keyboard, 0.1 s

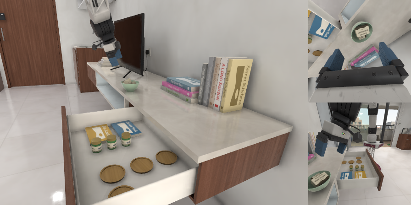R -206 104 1009, 31 91 29, 1 -30 95, 94. Camera 465, 2 33 94, 100 -5 0

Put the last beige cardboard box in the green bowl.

-
